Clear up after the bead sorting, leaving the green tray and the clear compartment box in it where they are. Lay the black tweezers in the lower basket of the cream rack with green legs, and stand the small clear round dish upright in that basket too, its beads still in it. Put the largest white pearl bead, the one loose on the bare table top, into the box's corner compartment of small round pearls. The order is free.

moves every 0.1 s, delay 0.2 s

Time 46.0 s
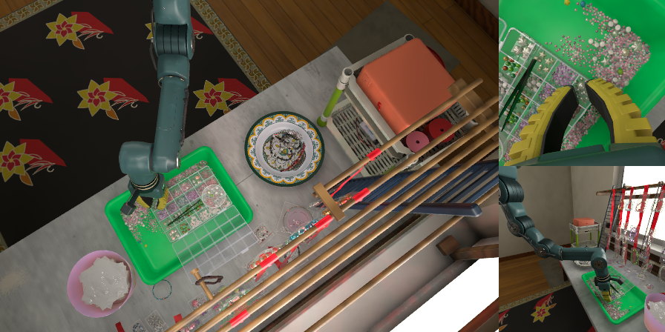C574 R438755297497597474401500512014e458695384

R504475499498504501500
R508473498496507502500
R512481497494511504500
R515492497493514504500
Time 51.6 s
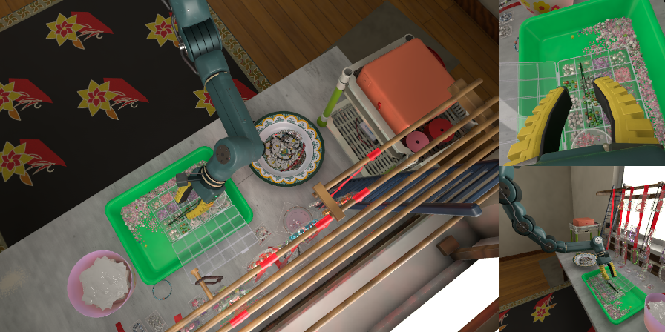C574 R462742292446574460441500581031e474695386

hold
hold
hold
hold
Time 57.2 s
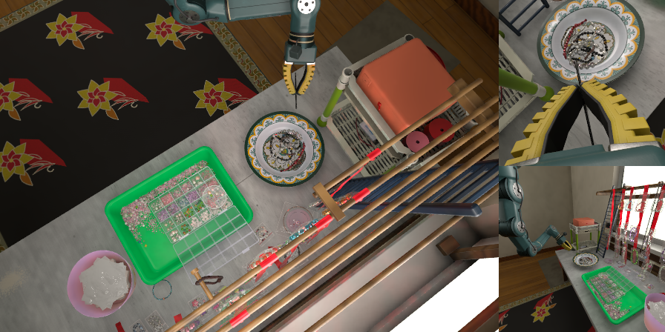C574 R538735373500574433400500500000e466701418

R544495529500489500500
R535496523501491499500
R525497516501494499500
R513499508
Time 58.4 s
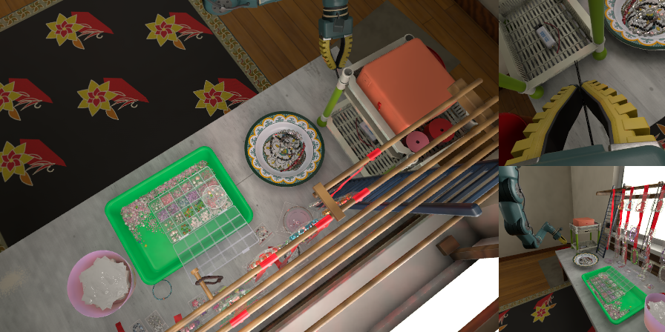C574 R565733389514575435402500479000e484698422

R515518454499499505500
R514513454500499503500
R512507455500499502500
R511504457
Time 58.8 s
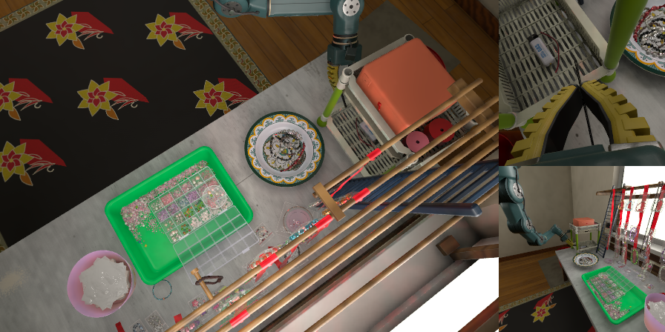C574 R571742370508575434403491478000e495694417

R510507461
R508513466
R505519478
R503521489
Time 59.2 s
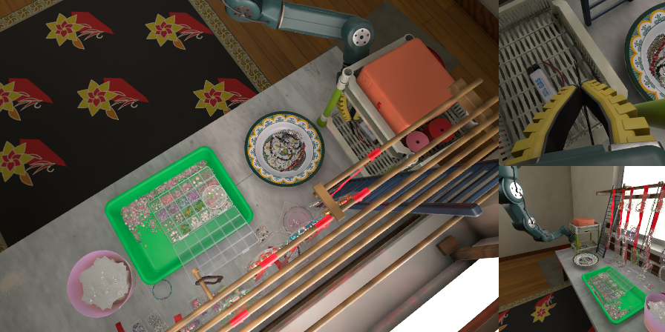C574 R576745352507575435403489478000e503690410

R501517496
R500511499500500499514
hold
hold
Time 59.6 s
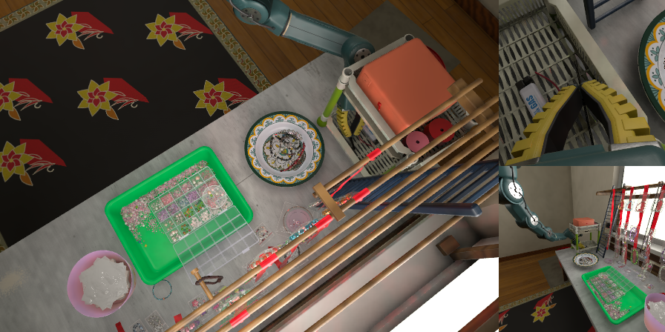C574 R577752347507575434403489478000e506688409

hold
hold
hold
R500494500
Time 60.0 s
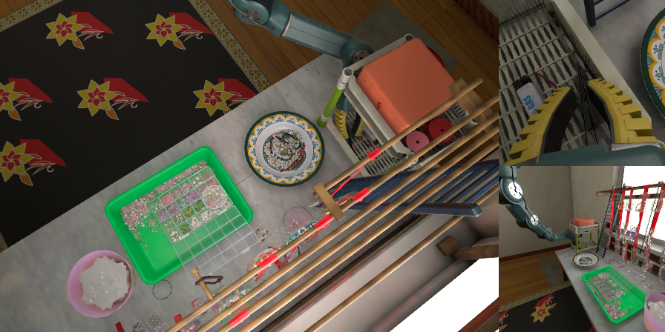C574 R577753347507575434403490478015e506689408

R501489502500499500500
R506487508500494498500
R511489515500489496500
R514493521499485495500
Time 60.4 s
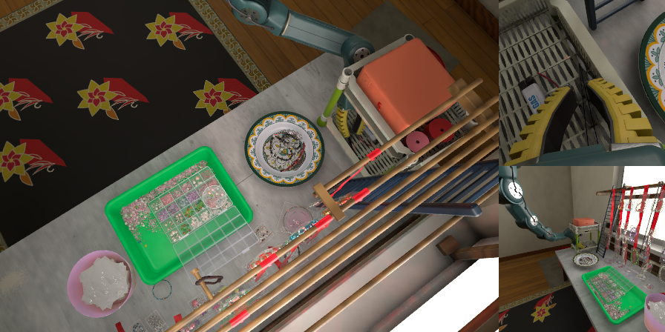C574 R577750347509575435403490476015e505689409

R515498522499484494500
R514505520500486494500
R511511514500489495500
R509514504500493498500
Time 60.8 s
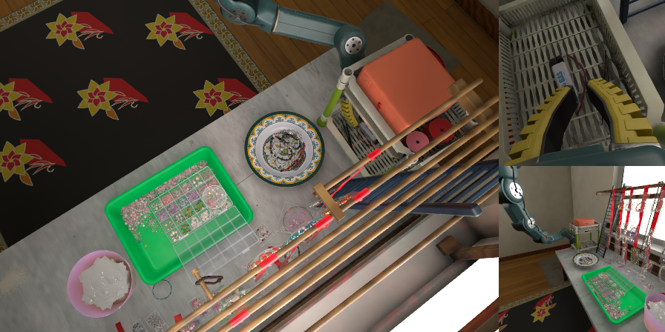C574 R584749357530573439411498454015e496694413

R507513494
R509506487
R509502485500500499500
R507501487
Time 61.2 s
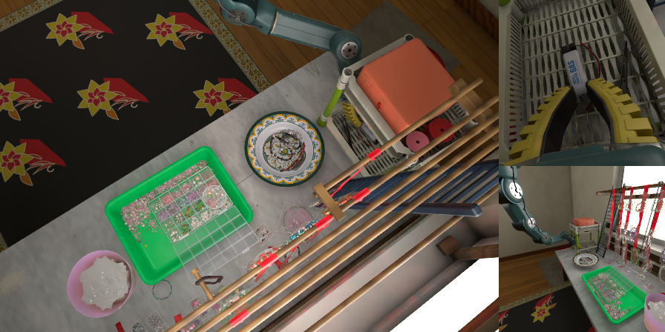C574 R588753356535572441414500449015e499693411

R504500491
R502500496
hold
R500500500
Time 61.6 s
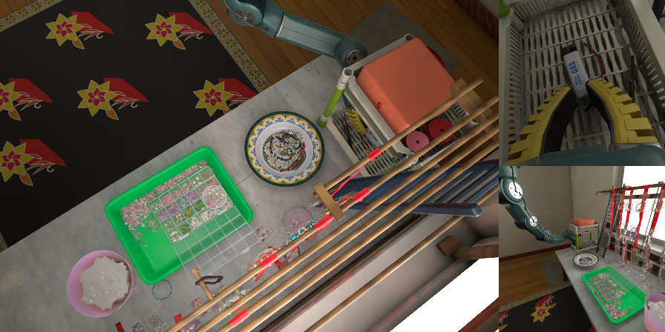C574 R590754352536572441414500449015e502691409

hold
R500499501
R497495506
R494489511
R489483519
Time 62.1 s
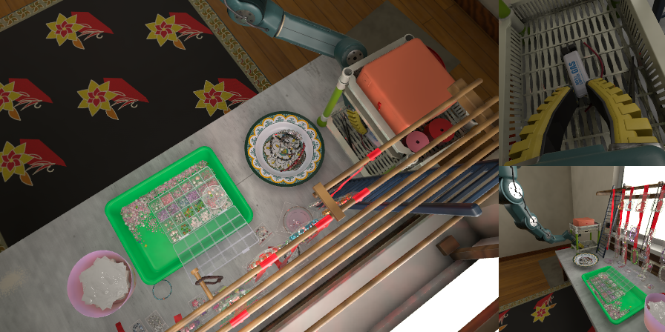C574 R590753352536572441414500449015e502691410

R485477526
R479480533
R474486538
R470491542
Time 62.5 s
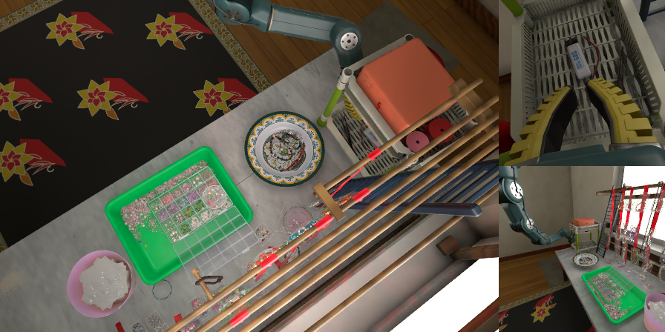C574 R584745361536572441414501448015e494695413

R467494542
R460495533500503501500
R453495521500507501500
R449496503500510500500
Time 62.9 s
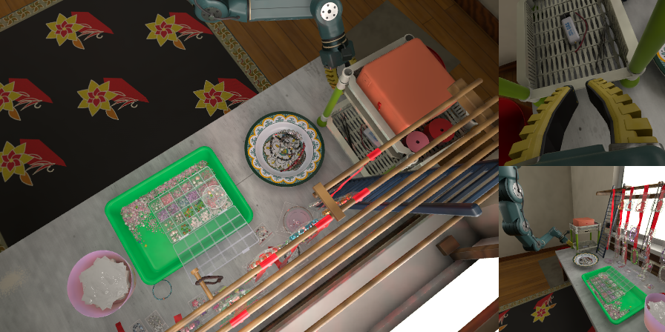C574 R568741381535572440414501449015e474701419

R448496488500512500500
R448496477500514501500
R450497473500515501540
R453498469500515500540
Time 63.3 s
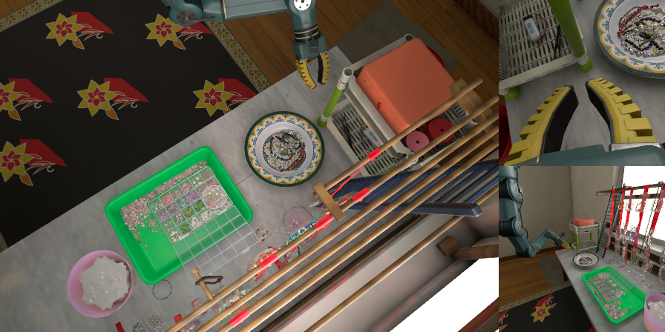C574 R549739379527572437408501462015e462702417

R455499465500515500540
R457500462500516501540
R459501460500516501536
R462501458500516501500
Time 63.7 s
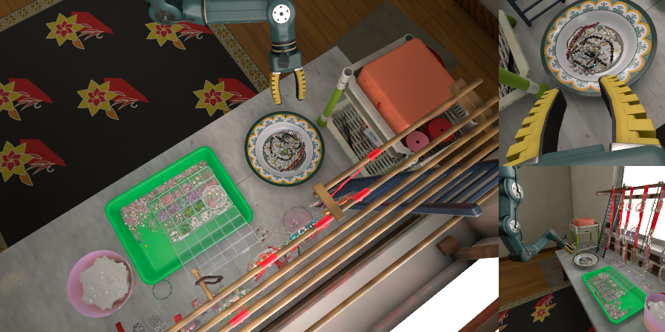C574 R527738363511573433401501485059e449701418

R463502456499516500500
R465503455499516500500
R466503455500516501500
R467502454500516501500
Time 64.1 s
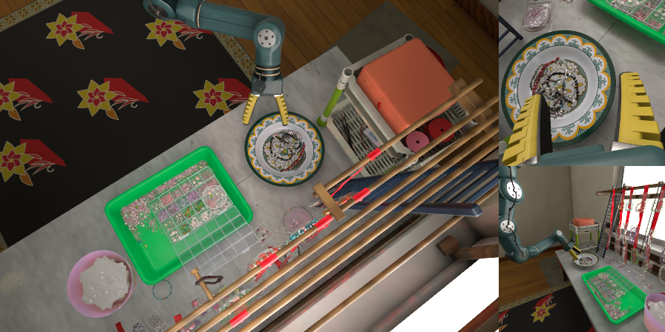C574 R511739345496574433400501508082e450701421

R467502454499516500500
R467503454499515500500
R466503454500515501500
R467503454500516501500
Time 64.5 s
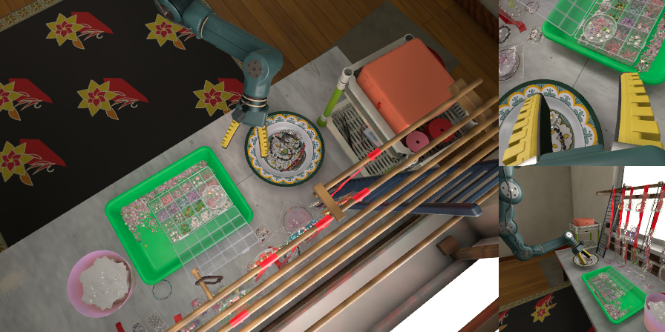C574 R496740326480574436405501530082e459702418

R469502456500515500500
R474502465500512500500
R480501475500509501500
R489501487499505501500
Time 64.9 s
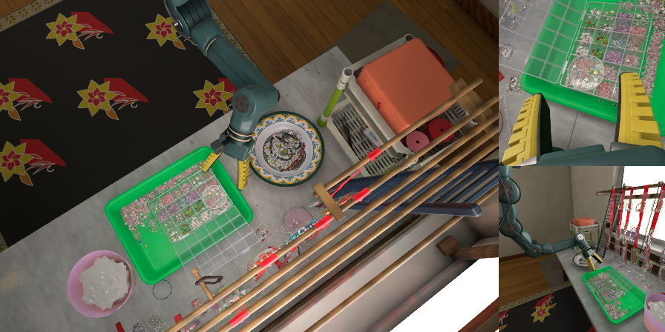C574 R483741308468575442413500549082e467701407

hold
hold
hold
R499506496500500500495
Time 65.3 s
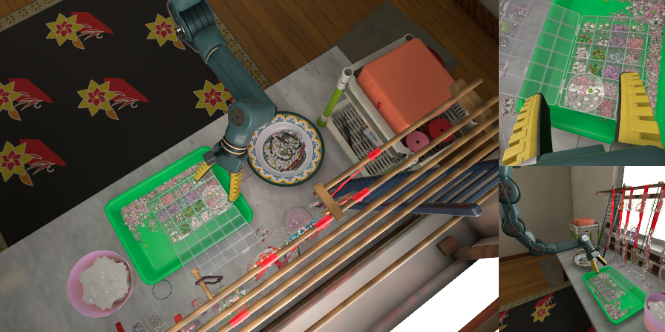C574 R481741305465574443415500553082e469700404

R498512493
R496519491
R495522491
R497519494
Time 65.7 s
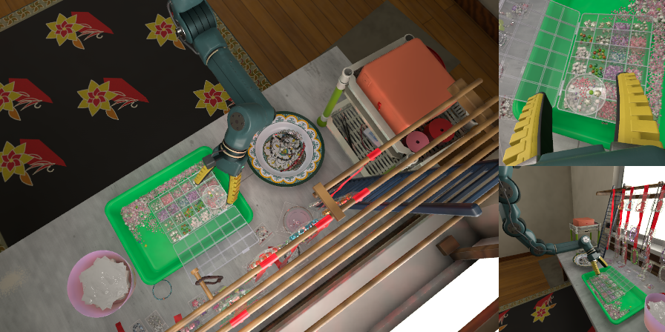C574 R480745303464574443415500553078e469700403

R498514497
R499510499
R500507500
R500503499
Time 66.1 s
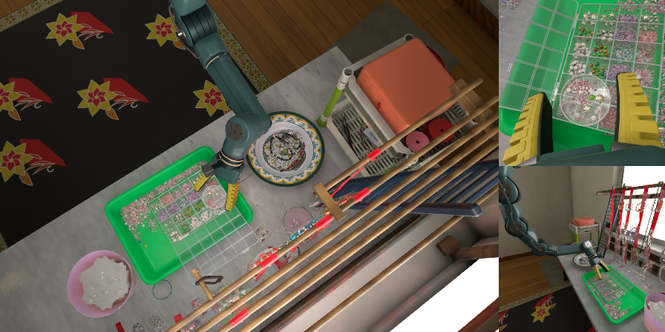C574 R479753300464574443415500553078e470700400

hold
R500500500
R500500501500500500482
hold
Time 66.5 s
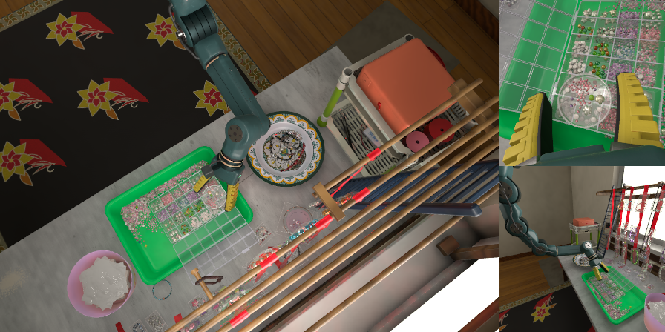C574 R479754300465574443415500553078e470700400

hold
hold
hold
hold
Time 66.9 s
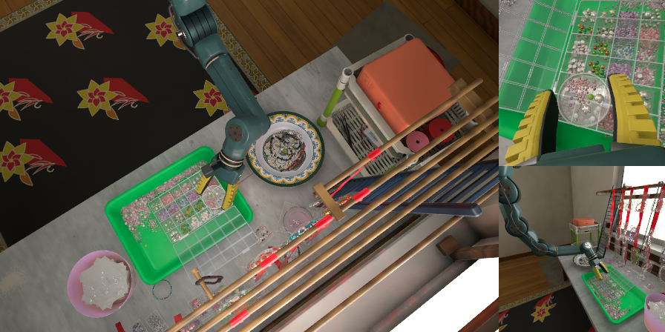C574 R479754300465574443415500553063e470700400

hold
R500497500
R500491500
R500480500
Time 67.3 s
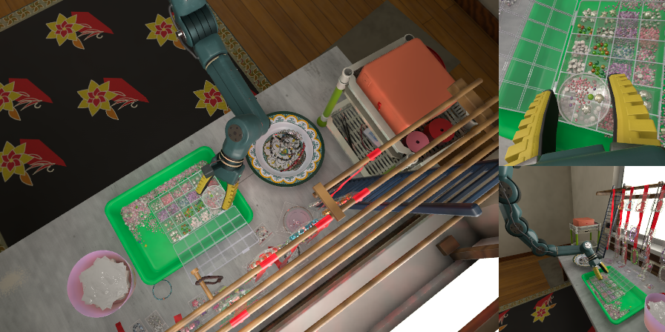C574 R479754300465574443415500553063e470700400

R502472502500499500500
R510472512500496500500
R519478524500492500500
R526488536501488500500
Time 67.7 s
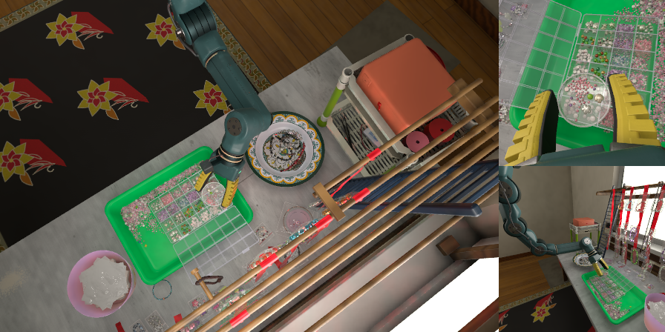C574 R480743302466574442414500551063e469700403

R530496541500486500500
R531500542500485501500
R532500542500485501500
R533500542500485500500
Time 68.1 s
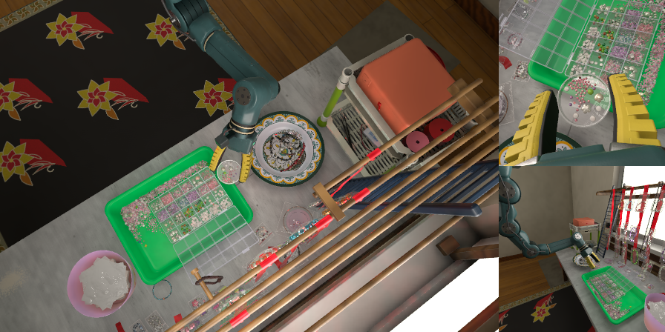C574 R493740319478574437405500533063e462701415

R532500542501485499500
R532500543501485500500
R533500543500485500500
R534501542500485499500
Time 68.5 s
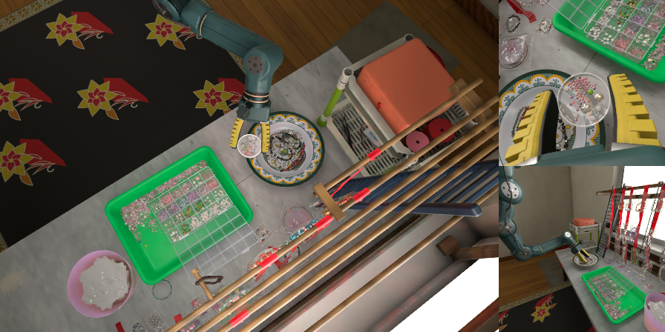C574 R507739337492574433401500511063e453701421

R533501542501485500500
R534500541501486500500
R537500540501486500500
R539500538501486500500
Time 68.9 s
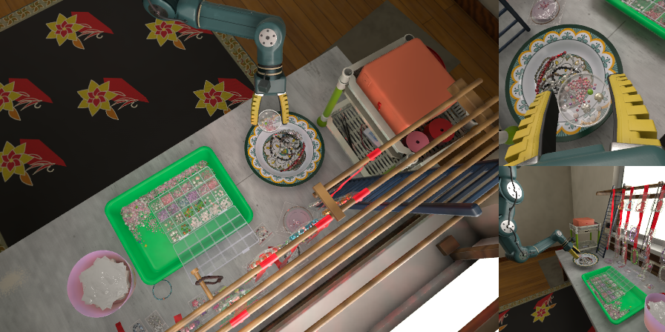C574 R521739355507574433401500490063e448700419

R540500537501486499500
R541500535501487499500
R543500533501488500500
R546500531501489500500
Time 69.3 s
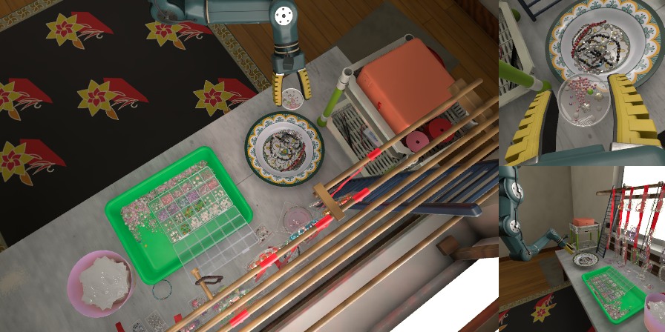C574 R536739369518574435404500472063e451701417

R547500529501490500500
R547500527500490500500
R545499525500490499500
R536499521501492499500
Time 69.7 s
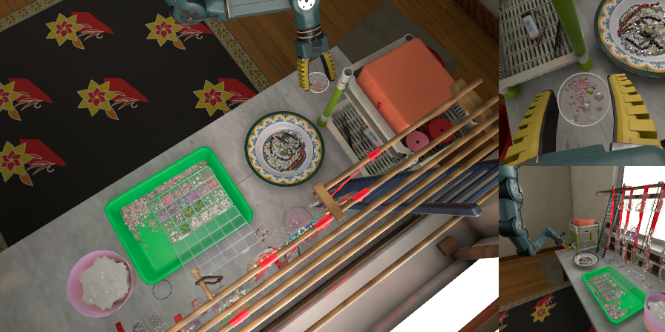C574 R555739382528574439409499458063e464701418

R525500515501494500500
R512500507
R504500502
hold
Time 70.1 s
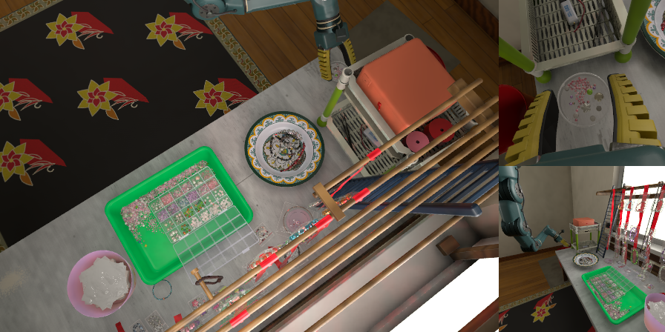C574 R569738390534574442414499449063e476700421

hold
hold
hold
R504503492
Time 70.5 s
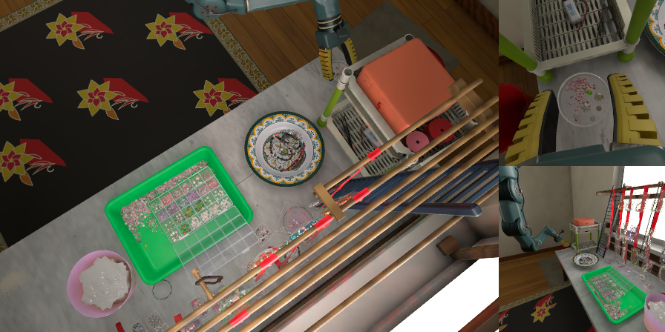C574 R569738390534574443414500449063e476700421

R510505483
R517507473500500499500
R522509467
R522508465
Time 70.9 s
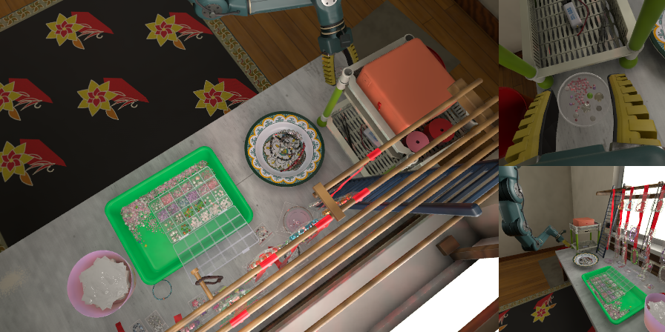C574 R572740385534574443414500449063e478699420

R522504466
R523502469
R523503474
R519509482
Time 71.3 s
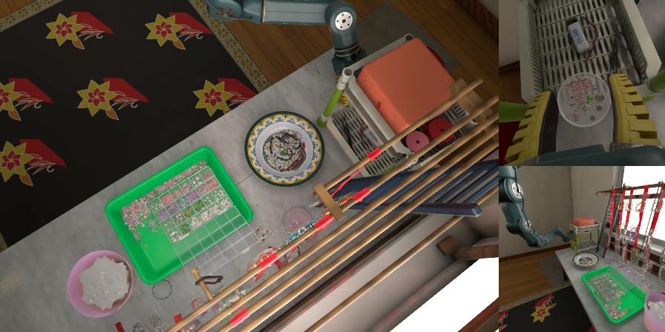C574 R583743369534574443414500449063e491696416

R512517490
R505521497500499500500
R502520500
R501514500
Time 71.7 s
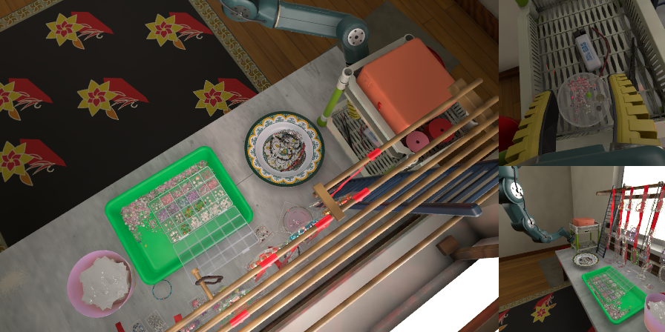C574 R589749363534574443414500449063e499693414

R500508500500500499511
hold
hold
hold
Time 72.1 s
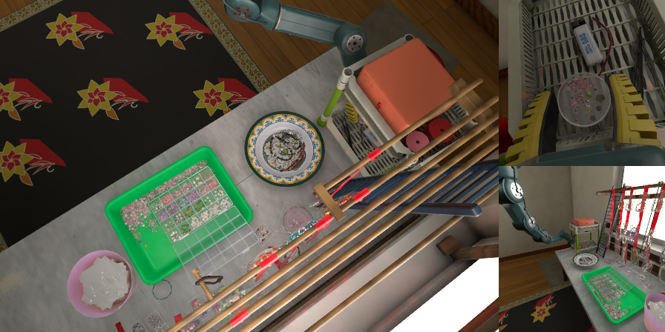C574 R589754363535574443414501449070e499693414

R501500500
hold
hold
hold
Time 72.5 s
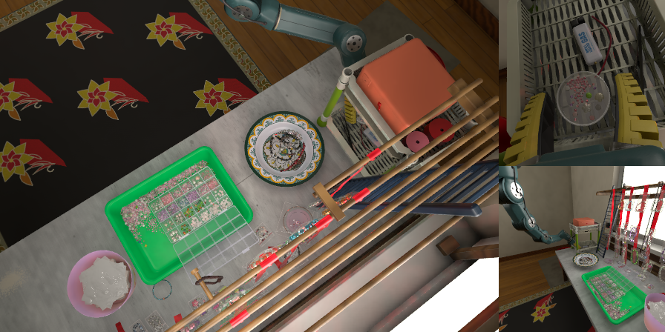C574 R589754363535574443414501448073e499693414

R500499500
R500495500
R499489500
R495482501
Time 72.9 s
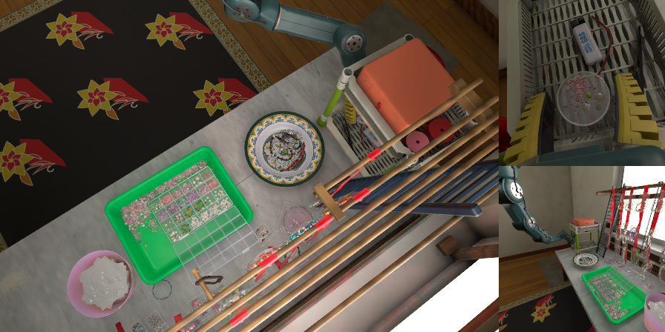C574 R589753363535574443414501448073e499693414

R490478503
R482480513
R475484524
R471488535
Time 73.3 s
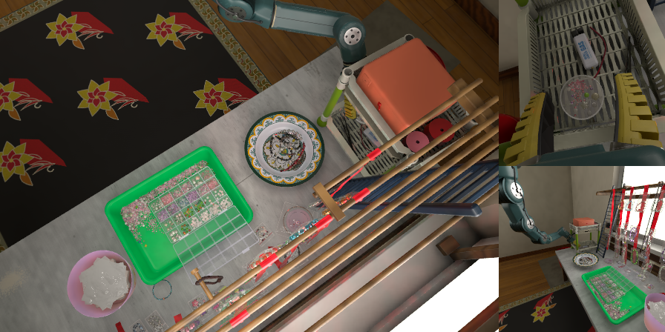C574 R586745365536574443414501448073e495694414

R472490541
R473487542
R474481540500501501518
R475477539
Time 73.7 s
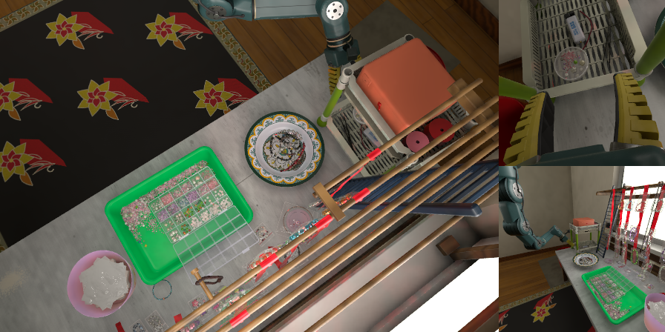C574 R573738382536574443415501448073e479699419

R477477536
R482481529
R488486520
R494493510
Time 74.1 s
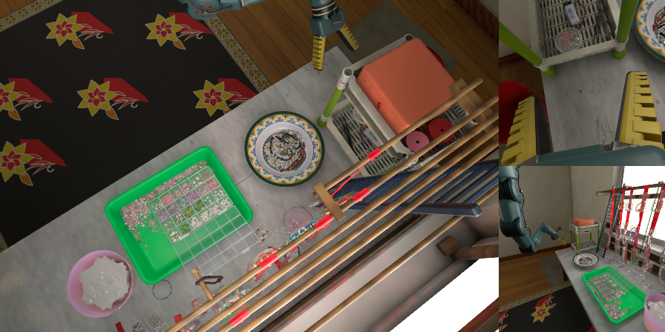C574 R563729397535574443414501448092e471700421

hold
R500500500
hold
hold
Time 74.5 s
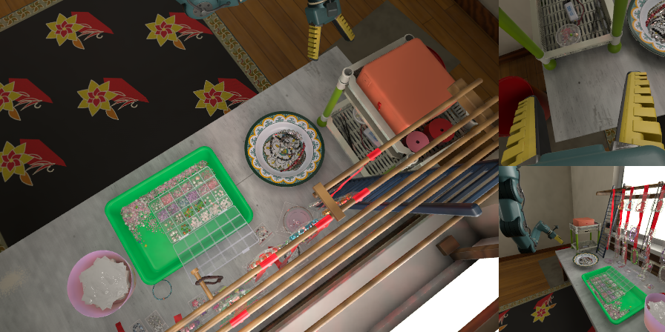C574 R561727400535574443414501449092e470699421

hold
hold
hold
hold
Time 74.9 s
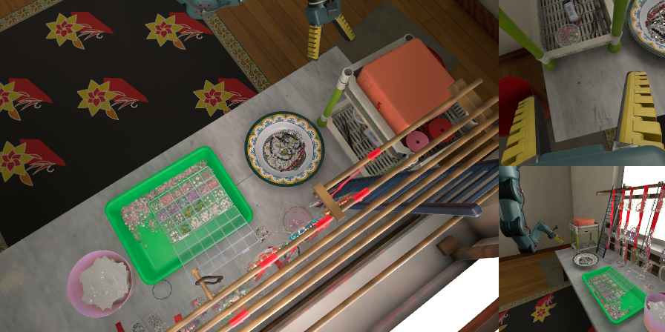C574 R561727400535574443414501449092e470699421

hold
hold
Re499504500
hold
hold
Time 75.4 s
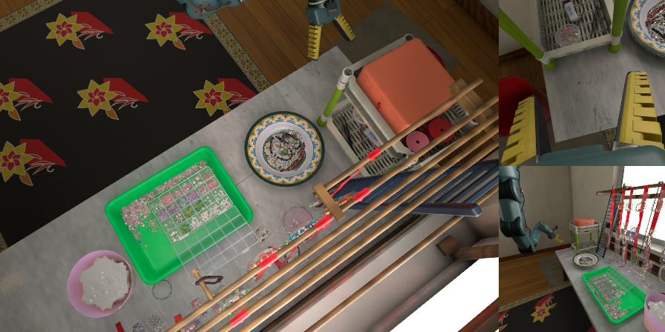C574 R561727400535574443414501449092e470700421

hold
hold
hold
hold
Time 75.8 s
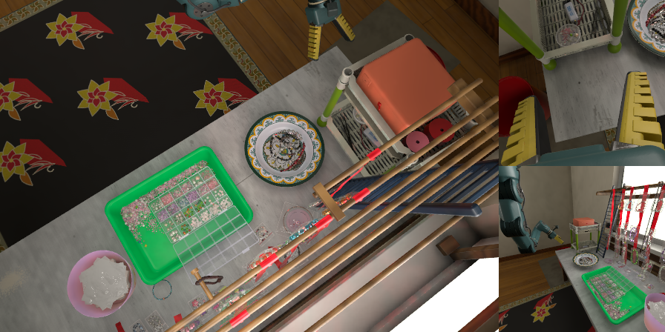C574 R561727400535574443414501449092e470700421

done
